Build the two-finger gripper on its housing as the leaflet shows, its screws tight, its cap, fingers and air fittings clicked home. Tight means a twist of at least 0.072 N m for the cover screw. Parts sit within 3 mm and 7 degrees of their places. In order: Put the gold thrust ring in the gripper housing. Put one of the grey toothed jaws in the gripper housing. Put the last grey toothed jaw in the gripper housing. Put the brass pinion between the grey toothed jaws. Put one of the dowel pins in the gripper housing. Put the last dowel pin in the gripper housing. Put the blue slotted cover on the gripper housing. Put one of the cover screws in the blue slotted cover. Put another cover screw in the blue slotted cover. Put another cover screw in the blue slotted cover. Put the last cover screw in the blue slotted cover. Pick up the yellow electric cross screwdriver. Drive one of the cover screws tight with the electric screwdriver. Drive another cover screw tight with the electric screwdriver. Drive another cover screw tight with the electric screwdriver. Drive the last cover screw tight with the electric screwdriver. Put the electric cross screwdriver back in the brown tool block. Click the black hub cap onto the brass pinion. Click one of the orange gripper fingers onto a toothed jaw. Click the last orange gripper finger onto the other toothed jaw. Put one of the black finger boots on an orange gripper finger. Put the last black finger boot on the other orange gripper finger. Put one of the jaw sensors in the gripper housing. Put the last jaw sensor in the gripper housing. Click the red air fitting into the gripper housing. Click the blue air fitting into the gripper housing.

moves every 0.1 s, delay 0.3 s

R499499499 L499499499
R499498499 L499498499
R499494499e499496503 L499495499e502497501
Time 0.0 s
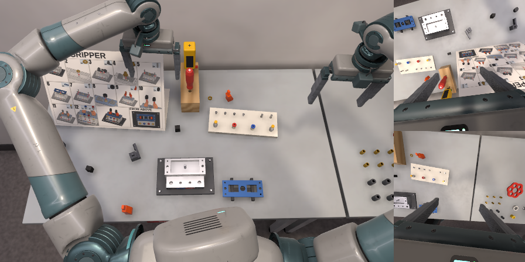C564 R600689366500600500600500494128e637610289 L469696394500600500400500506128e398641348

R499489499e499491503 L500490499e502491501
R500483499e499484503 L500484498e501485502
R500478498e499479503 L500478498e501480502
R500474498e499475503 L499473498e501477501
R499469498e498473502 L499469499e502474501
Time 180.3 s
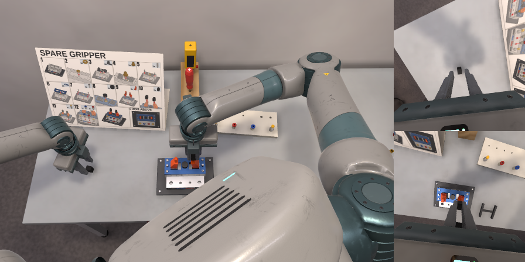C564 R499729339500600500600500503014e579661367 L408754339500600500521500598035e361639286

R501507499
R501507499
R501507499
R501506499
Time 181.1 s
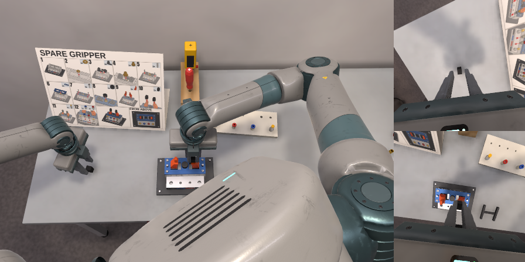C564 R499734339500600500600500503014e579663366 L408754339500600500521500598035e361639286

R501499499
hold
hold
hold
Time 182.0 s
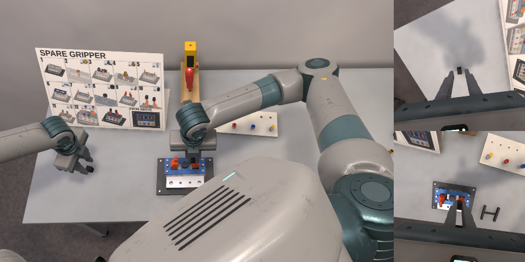C564 R499735339500600500600500503014e579664366 L408754339500600500521500598035e361639286

L501518501
L501511499
hold
hold
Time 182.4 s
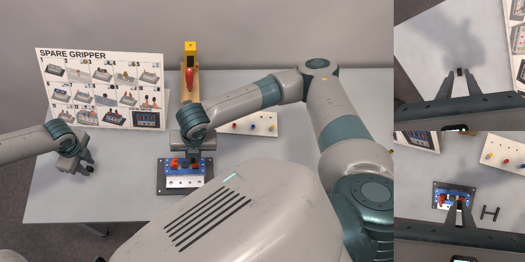C564 R499735339500600500600500503014e579664366 L408759339500600500522500598035e362642287

hold
R501500500500500500510 L501499499500500500474
R501500500500500500509
hold
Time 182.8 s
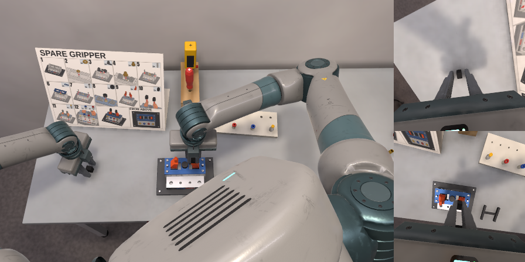C564 R499735339500600500600500503014e579664366 L408762339500600500522500597035e363644287

R501499499
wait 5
R501498499
hold
hold
hold
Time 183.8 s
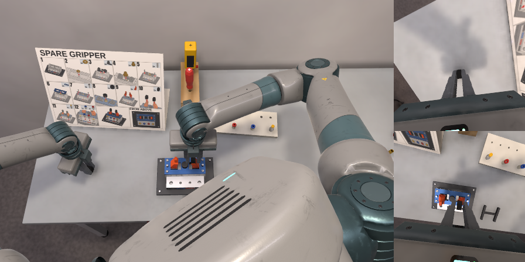C564 R499735339500600500600500503023e579664366 L408762339500600500522500597014e363644287

R501488499 L511489499500505500500
R503477501 L522479499500511500500
R516472507 L535472499500518500500
R531478515 L542471499500521501500
R546490523 L548472498500523500500e515487526
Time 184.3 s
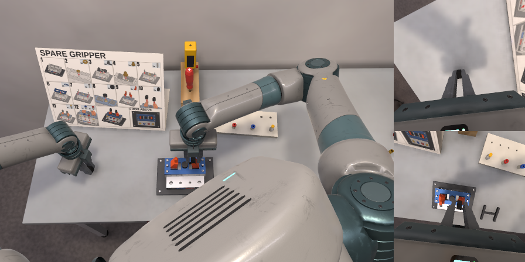C564 R499734339500600500600500503023e579664366 L408761339500600500523500597014e363644287

R553500527 L550473499500524500500e518486529
R556508529 L550474498500524500500
R556512528 L549475498500524500500
R555515529e557486480 L549475498500524500500
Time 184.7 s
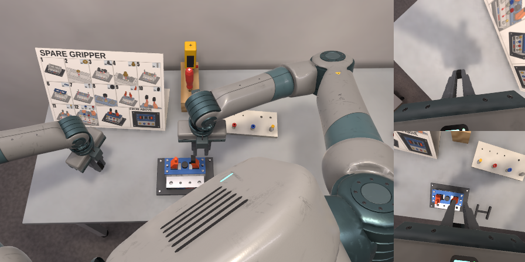C564 R507726343500600500600500503023e589658367 L421752339500600501545500589014e366639293

R554516528e552485479 L548476498499524500500
R554517529 L549476498499523500500
R554517528 L549477498499523500500
R554518528 L550478498500523500500
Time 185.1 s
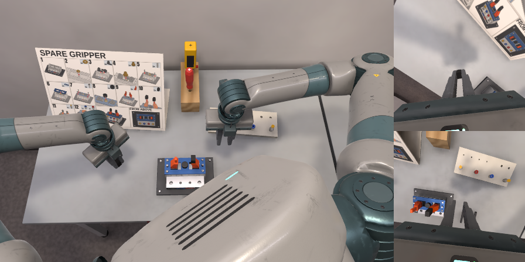C564 R526730354500600500600500503023e610653361 L438743339500600501569500572014e373635303

R554519527 L550478497500524500500
R552519527 L550479497500524499500e538485530
R550519526 L549480498500524499500e541486529
R545518523 L548482498500523499500
